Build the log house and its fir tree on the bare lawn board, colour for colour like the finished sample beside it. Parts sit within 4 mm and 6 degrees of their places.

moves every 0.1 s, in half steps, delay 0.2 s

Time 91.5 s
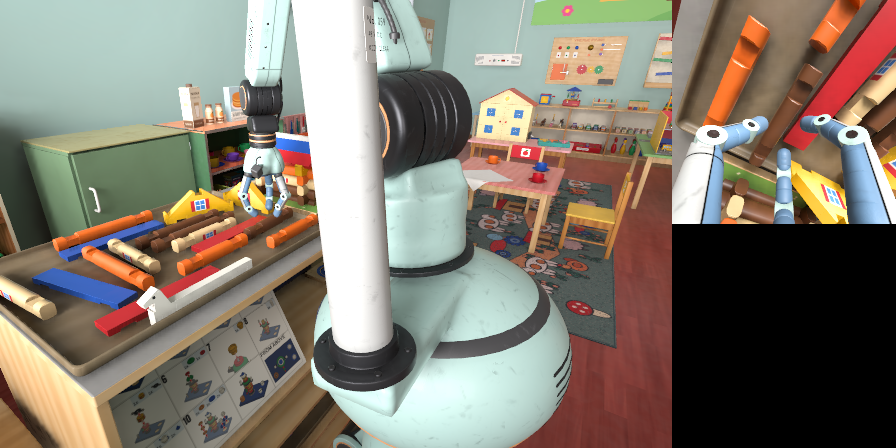C523 R464583459499600500412500548043t500471647i525515647m474515647e488448416

R500518500501500498500
R500520500
R500518500
R500516500
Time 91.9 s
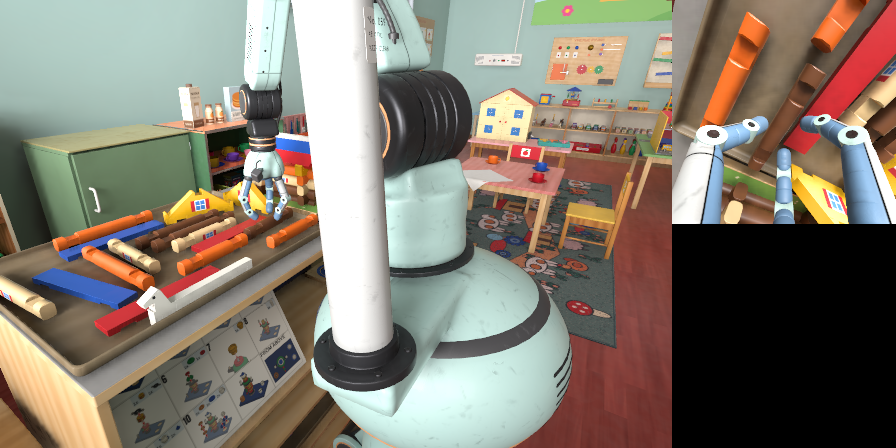C523 R464586459500600500412500548043t500471647i525515647m474515647e487450417

R500514500
R500508500
hold
R506504497
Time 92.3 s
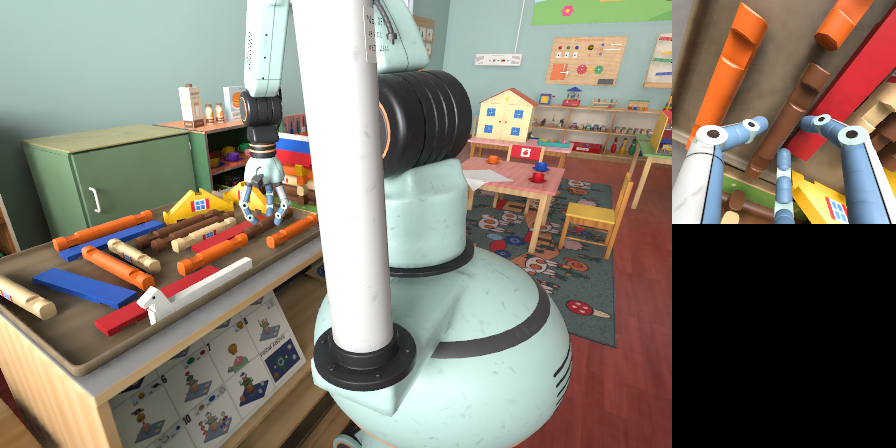C523 R464588459500600501412500548042t500471647i525515647m475514647e486451419

R510504494
R511502492
R511504492i500499500
R506506497
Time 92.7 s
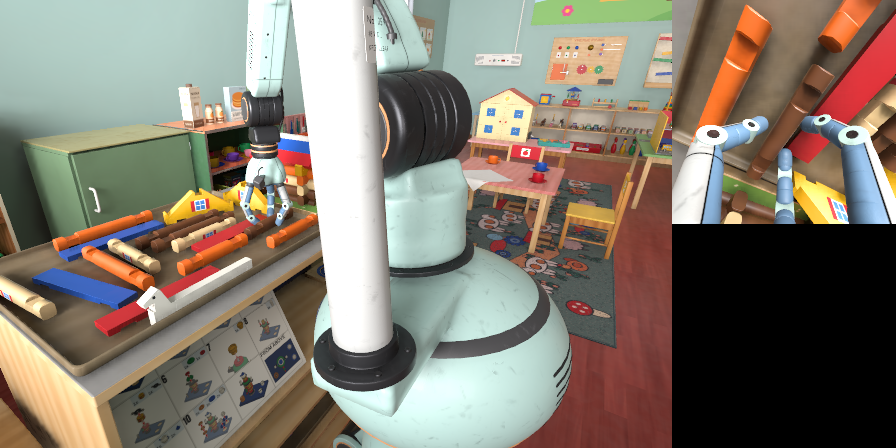C523 R465588458500600501412500548043t500471647i525515646m475515647e487451418

R502506501
R499506502
hold
R500502500
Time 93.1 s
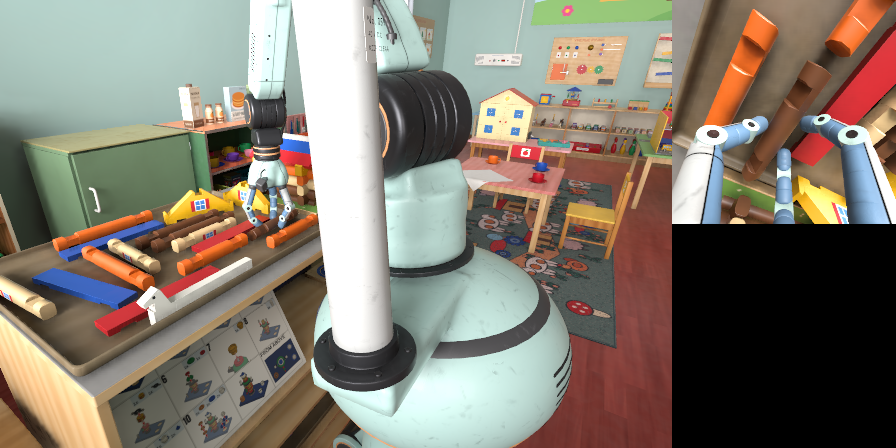C523 R466590458500600500412500548043t500471647i526514646m474515647e487452419

hold
hold
hold
Rt500516500i494497500m506497500
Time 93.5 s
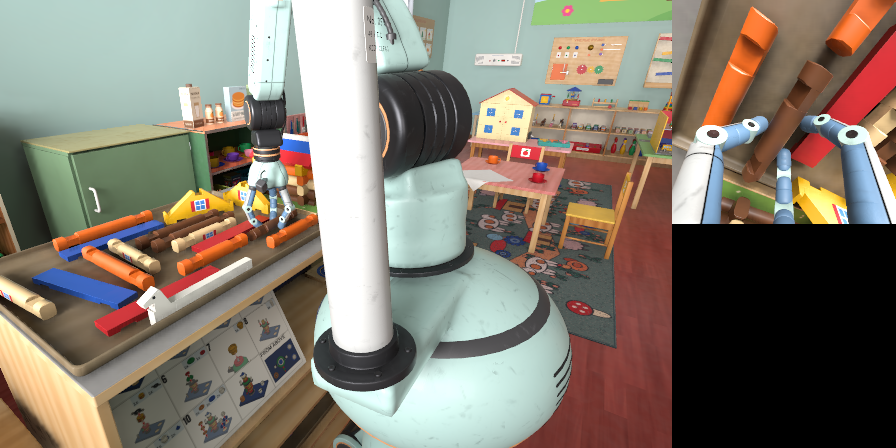C523 R466590458500600500412500548043t500471647i526514646m474515647e487452419

hold
Rt500516500i493496500m507496499
Rt500519497i491492499m510491498
Rt500523494i489487497m512486495
Rt500528489i488483495m513482493
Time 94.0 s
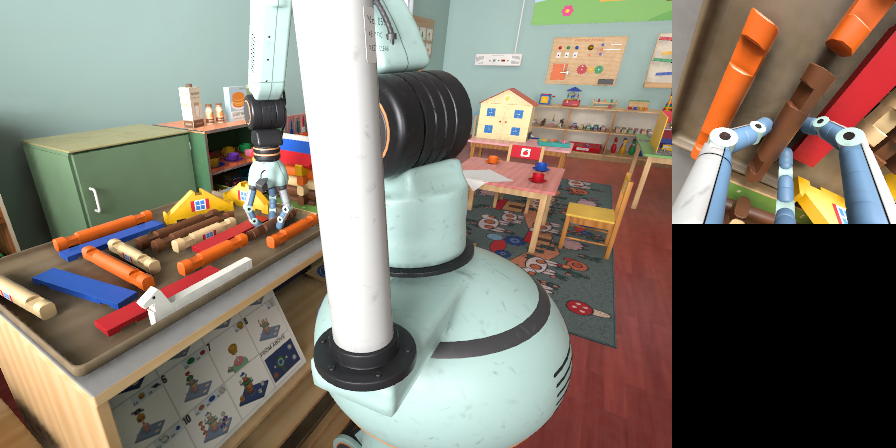C523 R466590458500600500412500548037t500477650i522516648m477517648e487452419

Rt500534482i488479492m513478491
Ri490477491m512476490
Rt500534481i491476491m511475490
hold
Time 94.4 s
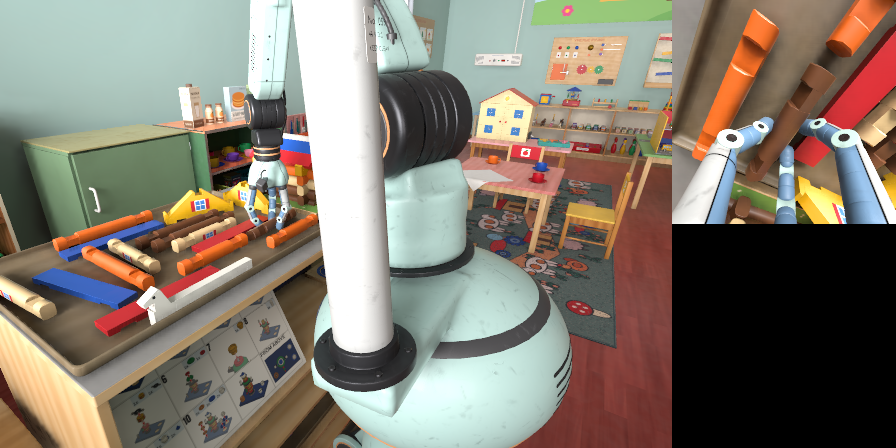C523 R466590458500600500412500548032t500478651i520516649m480516648e487451419

hold
R500492500
R500478500
R500460500
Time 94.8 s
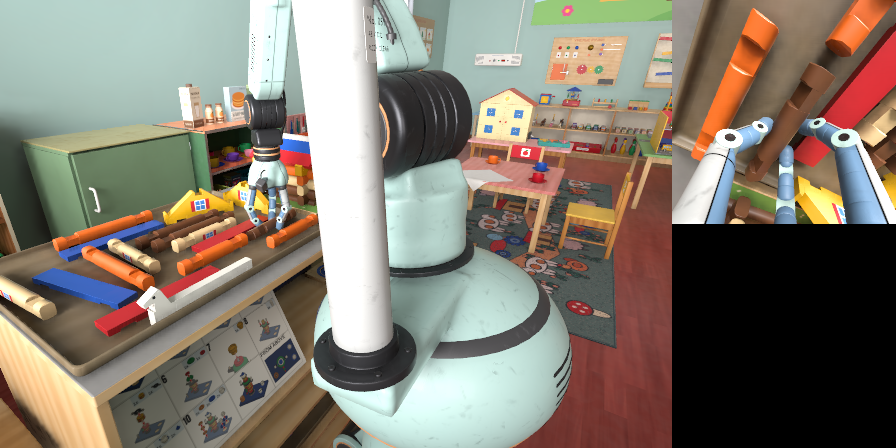C523 R466588458500600500412500548032t500478651i520515648m480515648e487451419

R500446500
R500426500
R500412500
R500404500
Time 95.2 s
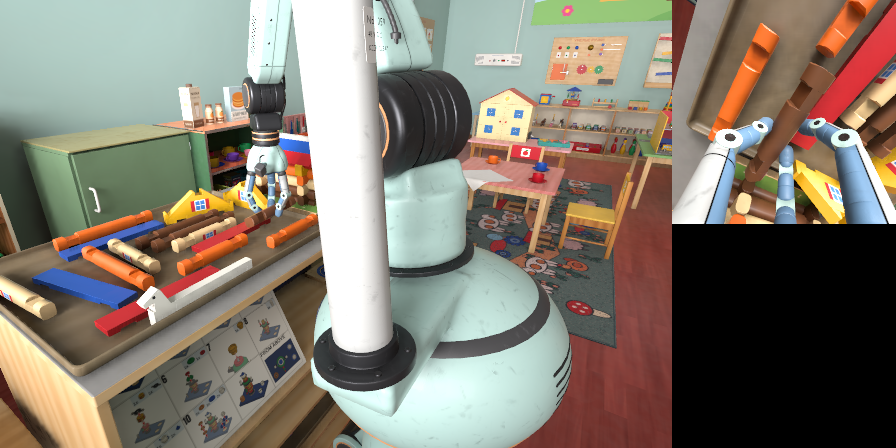C523 R466577458500600500412500548032t500478651i520515648m480515648e491444412

R498404499
R497400501
R500402500
R500404500
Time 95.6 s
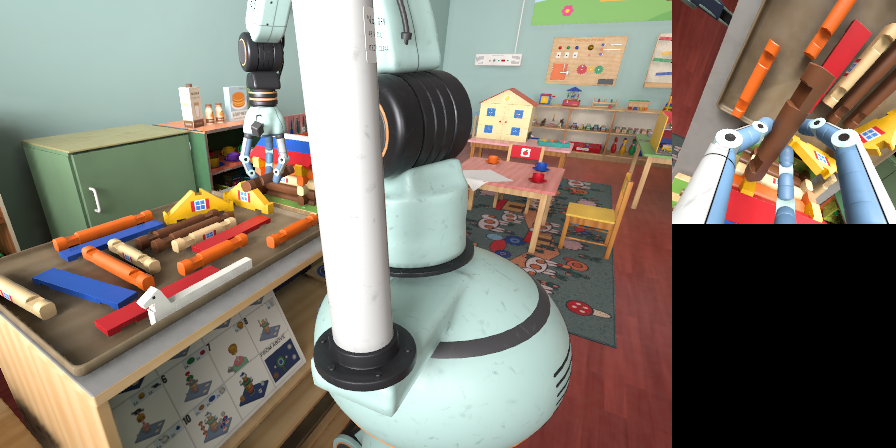C523 R466552458500600501412500548032t500478651i520515648m480515648e499436400

R499406502
R499410502
R500420500
R500440500
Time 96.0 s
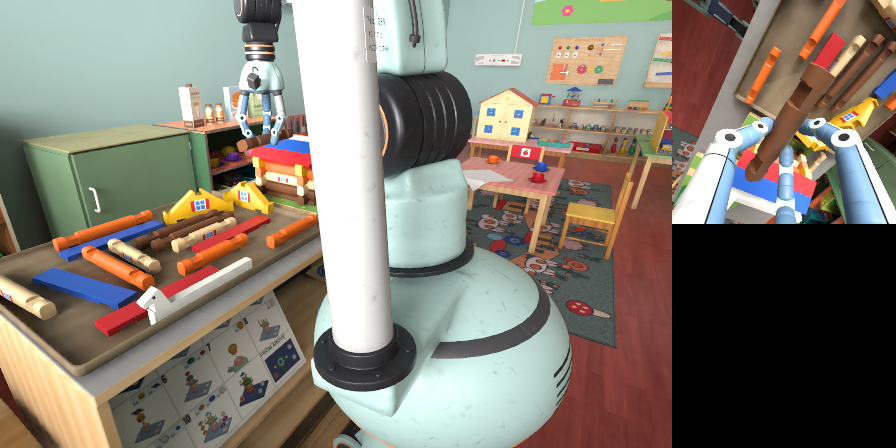C523 R466534458500600501413500548032t500478651i520515648m480515648e505431391

R499462502
R499484502
hold
hold
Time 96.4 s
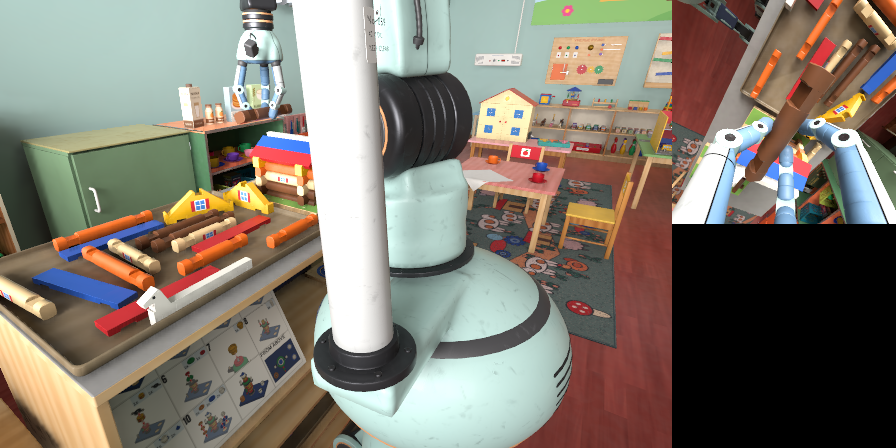C523 R466525458500600501413500549032t500478651i520515648m480515648e507430388

R500500500499498502500
hold
R500500500500500500500 B500497500
B500491500
B500485500
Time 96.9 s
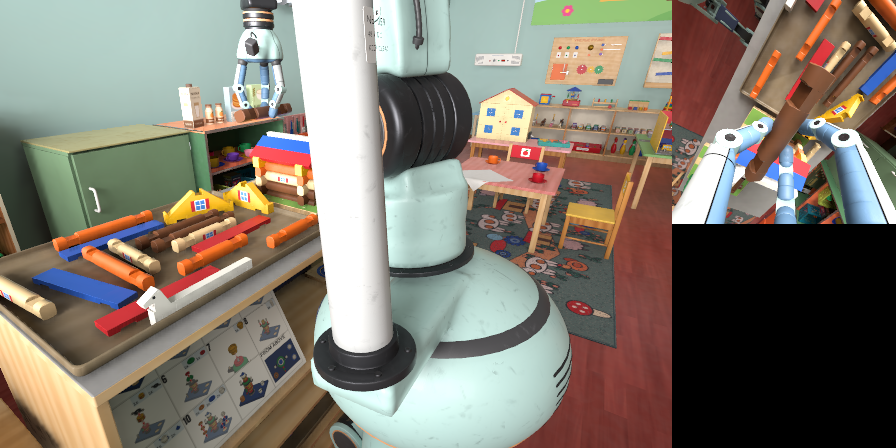C523 R466525458500600500412500548032t500478651i520515648m480515648e507430388

B500479500
B500474501
B500470501
B500468500
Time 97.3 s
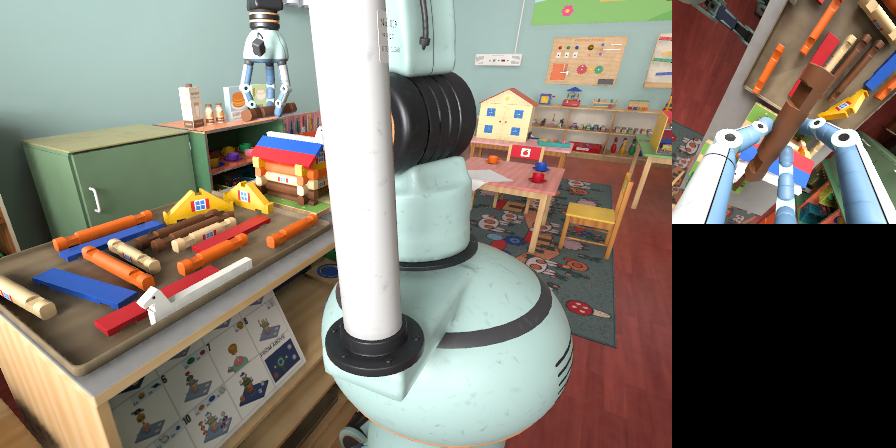C523 R470525464500600500412500548032t500478651i520515648m480515648e512430396

B500466500
B500466501
B500466501
B500468500
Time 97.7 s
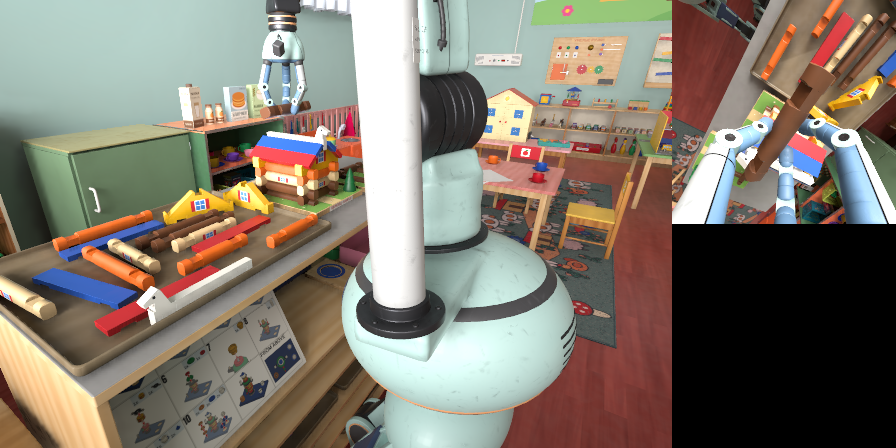C523 R478525476500600500412500548032t500478651i520515648m480515648e520430408

B500471500
B500476500
B499482500
B499487500
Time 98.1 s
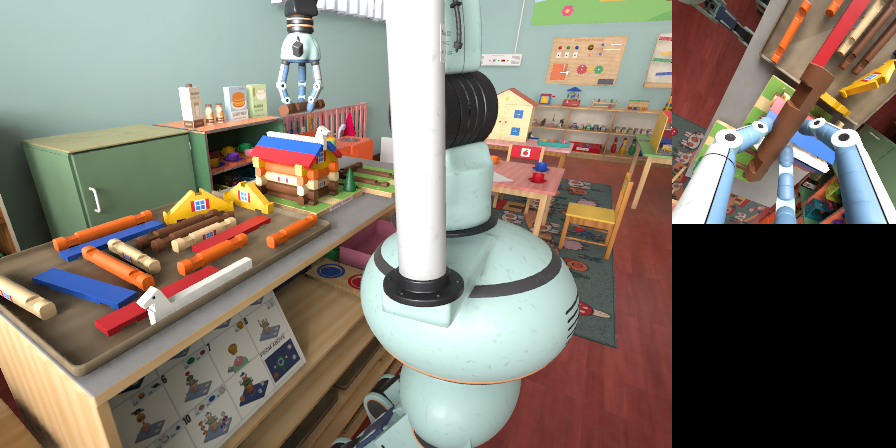C523 R486525488500600500412500548032t500478651i520515648m480515648e527430419

B500493500
hold
hold
hold
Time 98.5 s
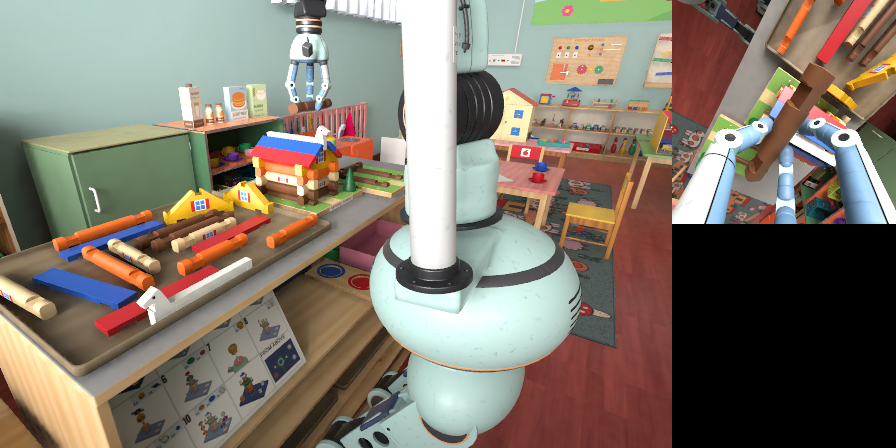C523 R489525492500600500412500548032t500478651i520515648m480515648e529430422

hold
hold
hold
hold
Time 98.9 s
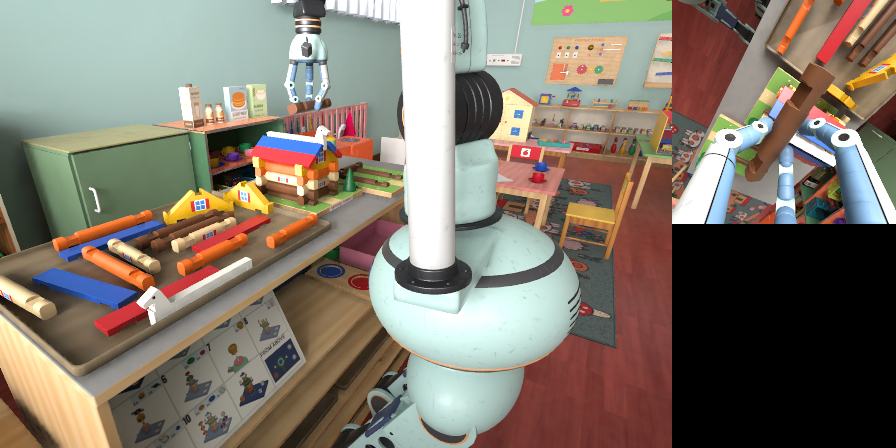C523 R488525491500600500412500548032t500478651i520515648m480515648e529430421

R500488500
R504478505
R517488523500506500500
R527506542501516503500
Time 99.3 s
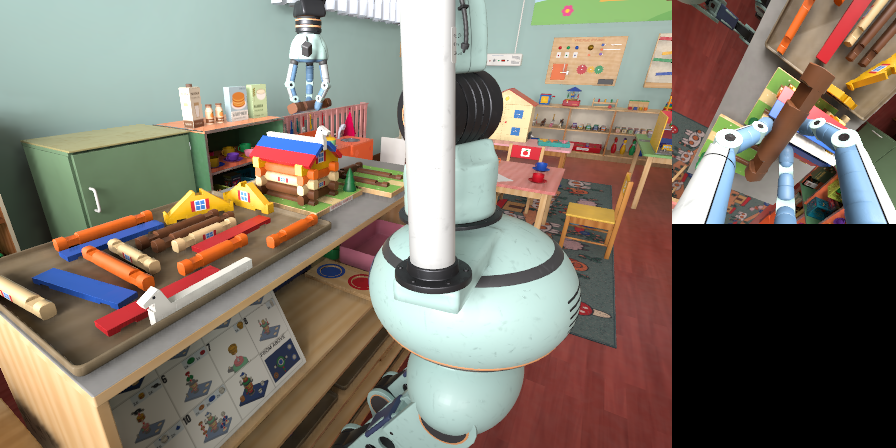C523 R488523492500600500412500548032t500478651i520515648m480515648e530429421

R528516545503526504500
R526520537503532504500
R521518529503536504500
R518516526503538504500
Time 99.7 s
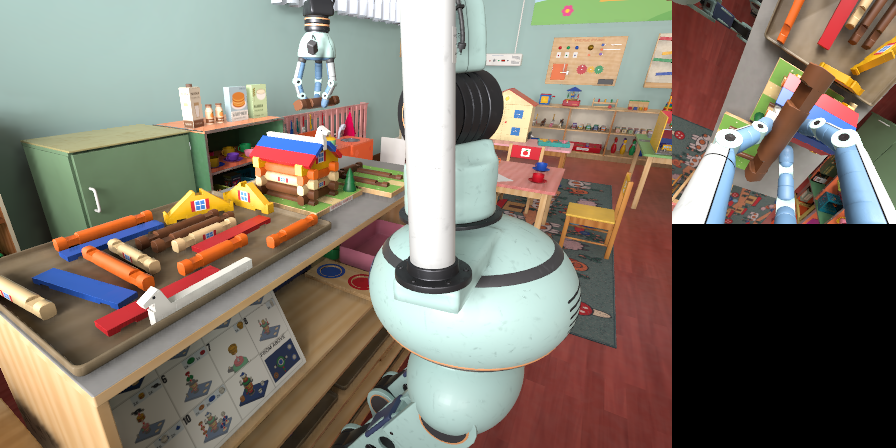C523 R494525501498600501422497562032t500478651i520515648m480515648e529431426

R516516525502538505500
R515516522502536505500
R515516522502536505500
R515516522502536505500
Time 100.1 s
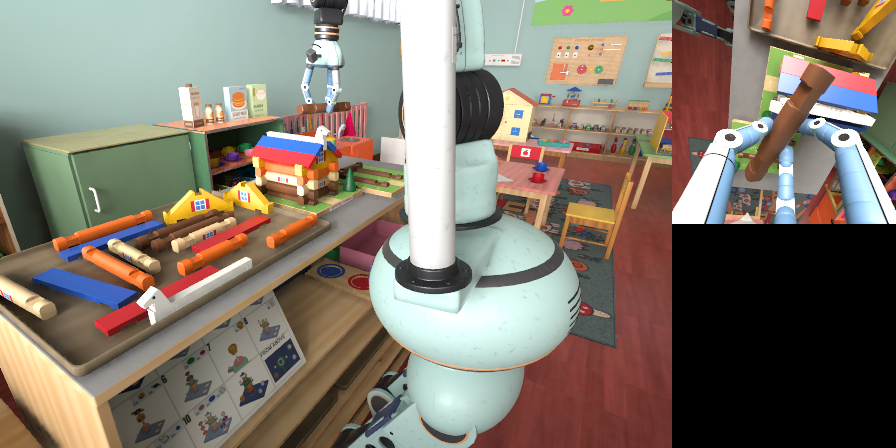C523 R497528505495600503440494580032t500478651i520515648m480515648e529432429

R515516522502536505500
R515516522499536506500
R517516523499538506500
R517516523501536507500
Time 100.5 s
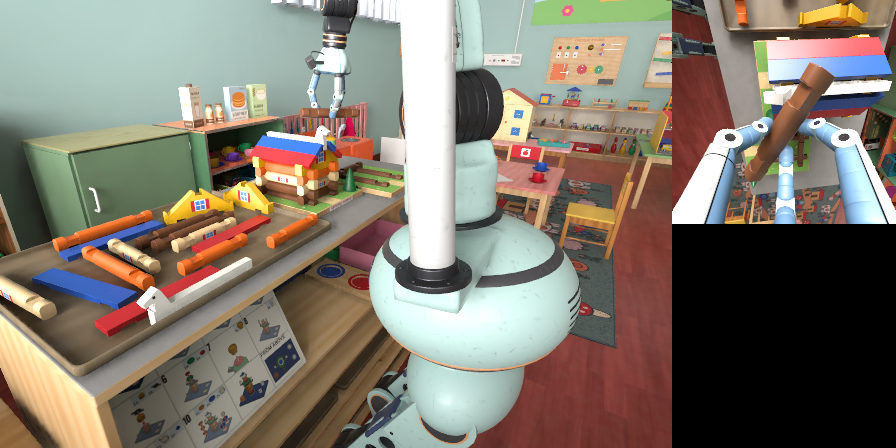C523 R501532510492599506465492593032t500478651i520515648m480515648e530433432

R515516522501536507500
R515516522499536506500
R515516522499536506500
R515516522498536508500
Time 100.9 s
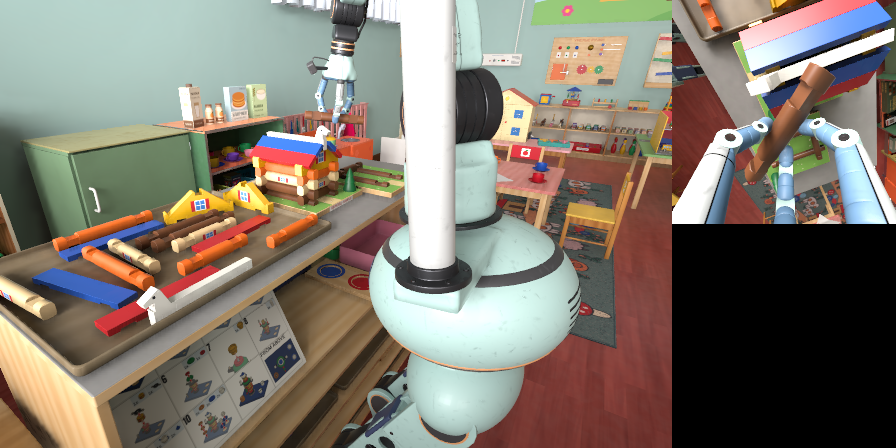C523 R504536516488599508493491599032t500478651i520515648m480515648e530434436

R514516521498536508500
R515516522498536508500
R515516522498536508500
R515518522498536508500
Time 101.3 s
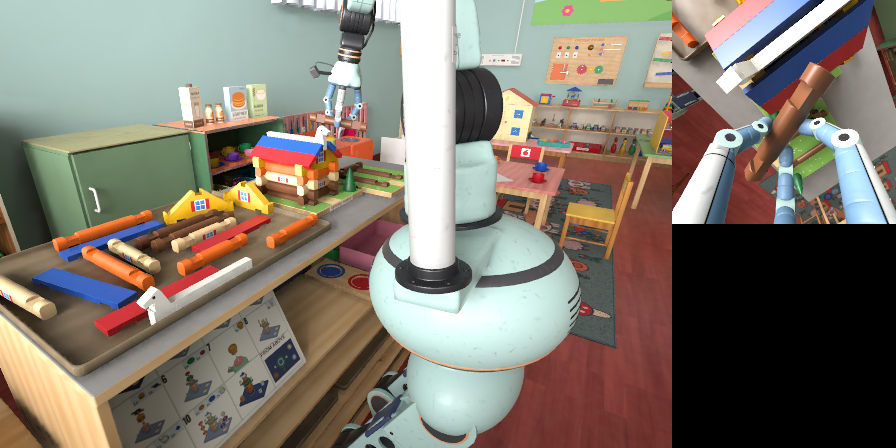C523 R507539520485598510521493597032t500478651i520515648m480515648e531436440

R515518522497536510500
R515516522497536510500
R515516522495536509500
R515516522495536509500
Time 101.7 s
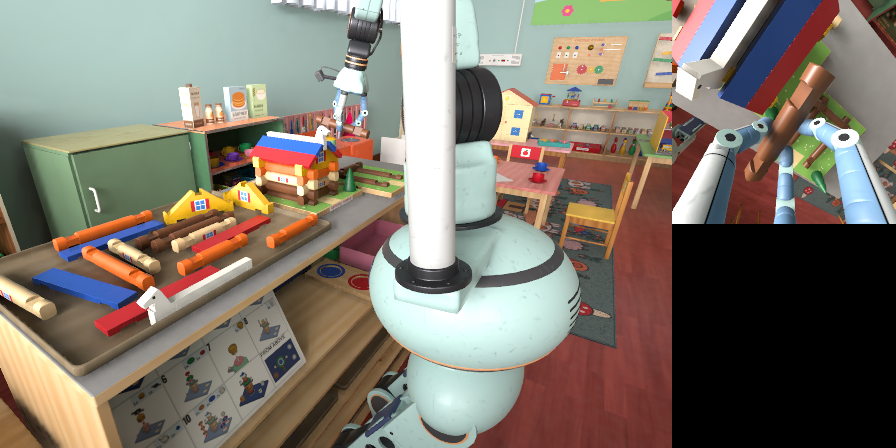C523 R511543526481597513548498588032t500478651i520515648m480515648e532437444

R515518522495536509500
R515516522495536509500
R515516522495534509500
R515518522495534509500
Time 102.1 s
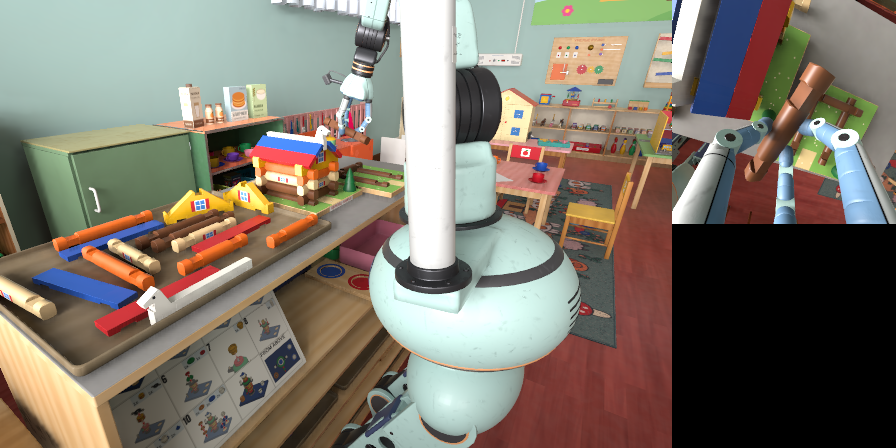C523 R514547531478597514570505571032t500478651i520515648m480515648e534440449

R515516522494536511500
R515516522494536511500
R515518522494536511500
R514518521494534511500
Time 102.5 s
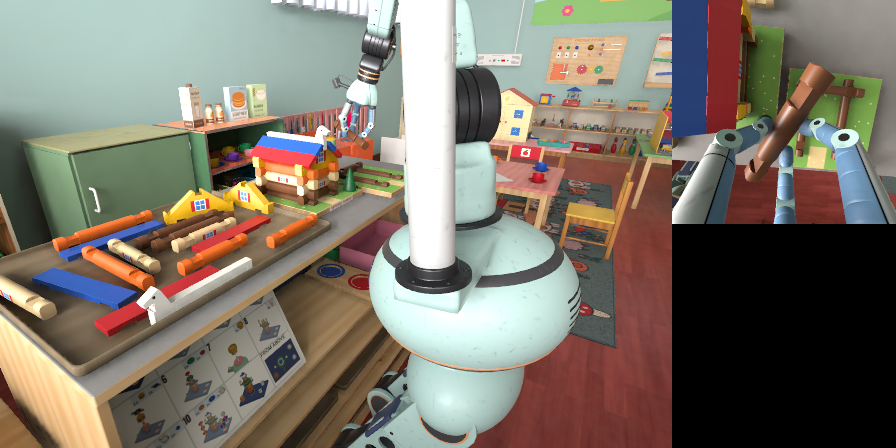C523 R518551536475595517587515546032t500478651i520515648m480515648e535443453

R515518522494534511500
R515518519494534511500
R515518519493536512500
R515518522492536511500
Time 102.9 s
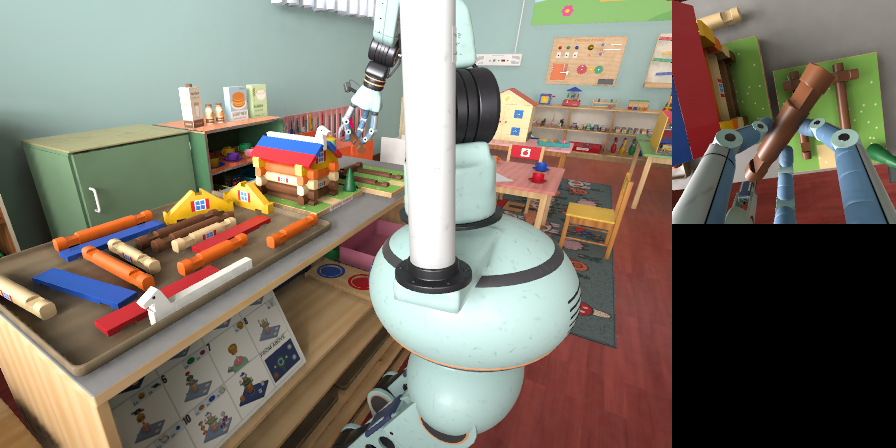C523 R521555540472594519594523524032t500478651i520515648m480515648e537446458

R515520522492534511500
R514520521492534511500
R514520521492534511500
R514520521492534514500
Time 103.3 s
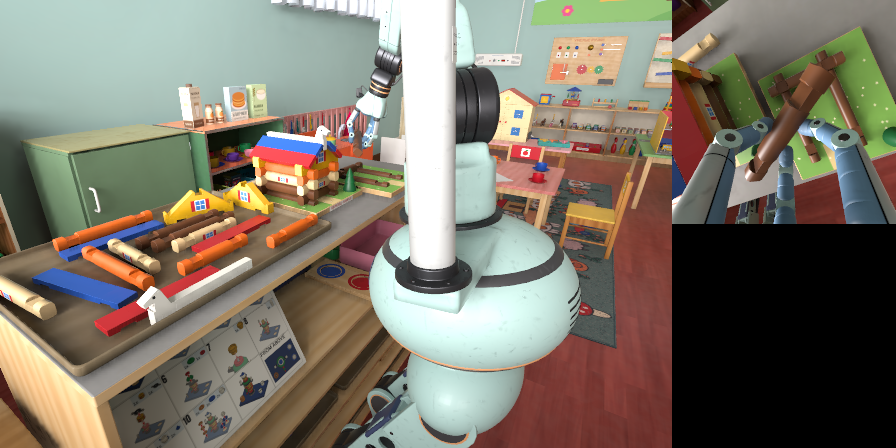C523 R524560546469593521594533493032t500478651i520515648m480515648e539449463

R515522519492534514500
R516524520492532511500
R518530526491532513500
R518536526491530513500
